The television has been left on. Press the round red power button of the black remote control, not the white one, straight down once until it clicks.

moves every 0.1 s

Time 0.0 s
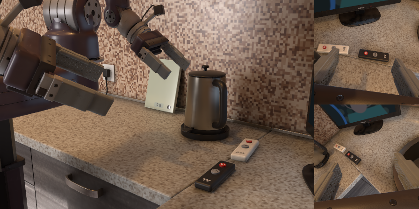C514 R481526374582545536525528407094e416435363 L516535471569561461446508416094e467433478

R499500499 L500499499500500500460
L504505497502500503460
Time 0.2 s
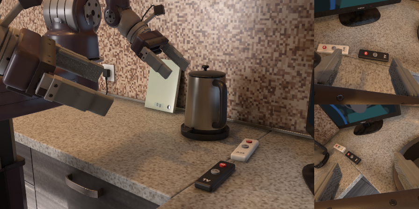C514 R481526374582545536525528407094e416435363 L516535471569562462446508416070e468433478

L510514494505499507460
L517526491507499510460
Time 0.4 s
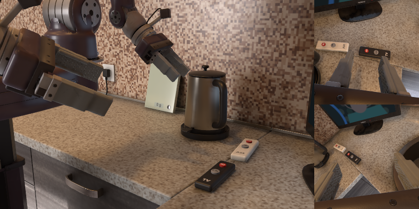C514 R481526374582545536525528407094e415435363 L519539469565567465446509416030e470433476

L521537490509499512460
L522544490509498513484
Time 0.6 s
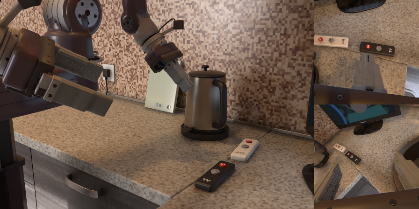C514 R481526374582545536525528407094e415435363 L523546467560573468445509417000e477436475

R501499500 L520545490509498514500
R500499500 L519545490510498514500
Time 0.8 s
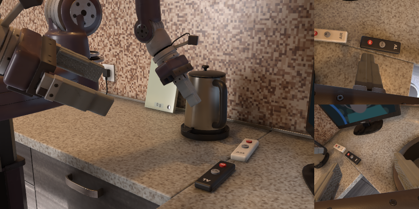C514 R482526374582545536525528407094e415435363 L530558465551583475446508417000e486442473

L518546490510498513500
L516542491510498512500
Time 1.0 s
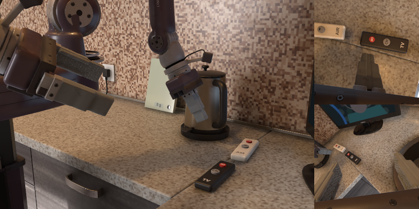C514 R482526374582545536525528407094e415435363 L534568462543588482446509416000e494448469

L514535492510498512500
L512527493508498511500
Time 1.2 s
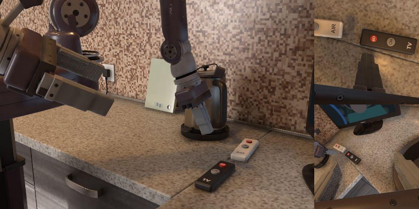C514 R482526374582545536525528407094e415435363 L537576460535593488446510416000e500454464

L509519494507499509500
L506511497505499506500
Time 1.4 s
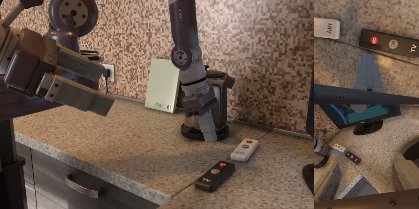C514 R482526374582545536525528407094e415435363 L539580459529595493446510416000e504457461

hold
hold
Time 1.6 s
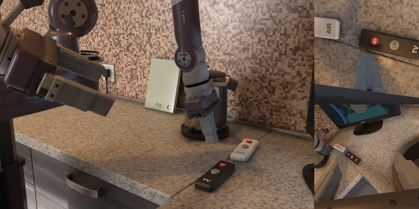C514 R482526374582545536525528407094e415435363 L540580459528596494446510416000e505458460

hold
hold
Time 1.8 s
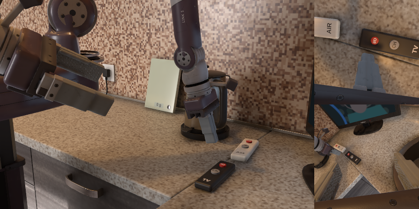C514 R482526374582545536525528407094e415435363 L540580459528596494447511416000e505458460

hold
L498499500
hold
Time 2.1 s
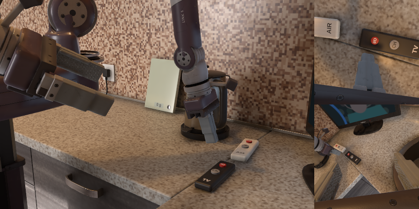C514 R482526374582545536525528407094e415435363 L540580459528596494447511416000e504458460

hold
L500499499
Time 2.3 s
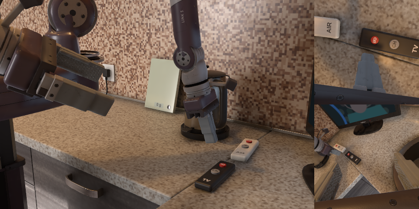C514 R482526374582545536525528407094e415435363 L539580459528596494447511416000e504458460

L506503494
L513507489
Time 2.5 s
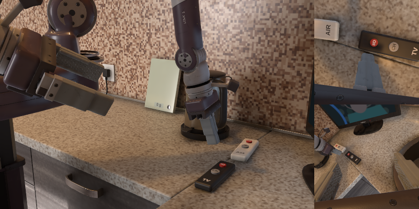C514 R482526374582545536525528407094e415435363 L541581458529596494447511416000e505459459

L516510486
L516511487
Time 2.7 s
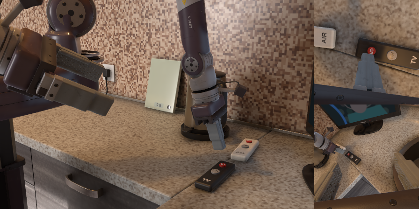C514 R482526374582545536525528407094e415435363 L545584455528596494447510416000e508461457

L513512490
L508513493
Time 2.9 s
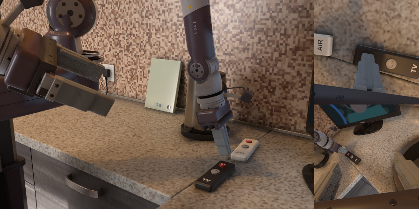C514 R482526374582545536525528407094e415435363 L548587453528596494447510416000e510464455

L503512497
L500509499
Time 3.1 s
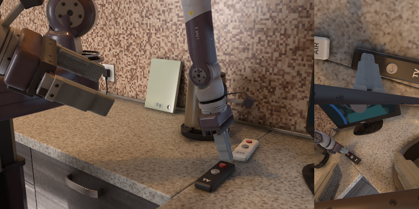C514 R482526374582545536525528407094e415435363 L548590452528596494447510416000e511468455

L498507500
L498505500
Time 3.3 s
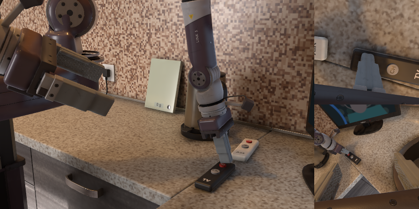C514 R482526374582545536525528407094e415435363 L548591452528596494447510416000e511469455

L499505500
L499504500
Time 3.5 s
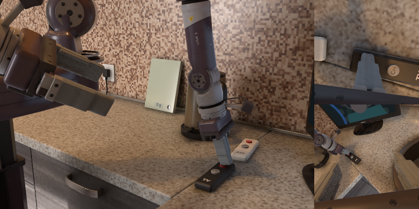C514 R482526374582545536525528407094e415435363 L548593452528596494447510416000e511471455

L499502500
hold
hold
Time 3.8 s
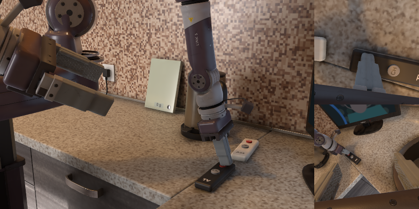C514 R482526374582545536525528407094e415435363 L548593452529596494447511416000e511471455

L499492500
L499482500
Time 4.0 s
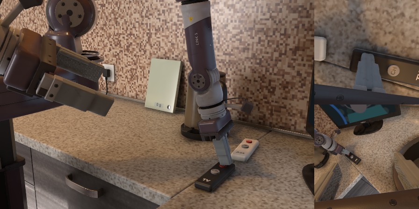C514 R482526374582545536525528407094e415435363 L548592452528596494447510416000e511470455

L497472500
L492465501500500500540
